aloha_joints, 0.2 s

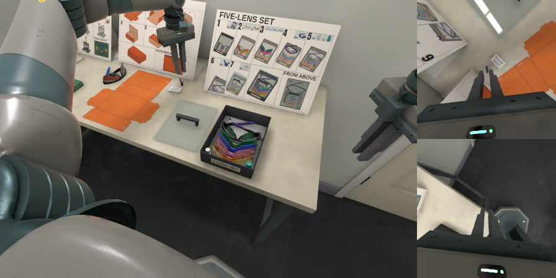R joints 102 34 -93 111 -80 90 -48, 547 -126 138, 0 0 -100, -82 -58 0, 12. L joints 106 52 -117 66 105 -81 -103, 689 528 75, 0 0 -100, -92 40 0, 17. Torso joints 583. Base. Camera 121 42 523, 54 33 -77, 52 -85 0
[1.847, 0.906, -2.043, 1.156, 1.827, -1.409, -1.793, 0.13, 1.777, 0.585, -1.621, 1.942, -1.392, 1.568, -0.836, 0.09, 0.583, 0.000, 0.000, 0.000]

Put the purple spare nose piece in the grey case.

[1.821, 0.912, -2.041, 1.165, 1.818, -1.383, -1.788, 0.13, 1.778, 0.585, -1.621, 1.941, -1.392, 1.568, -0.836, 0.09, 0.583, 0.000, 0.000, 0.000]
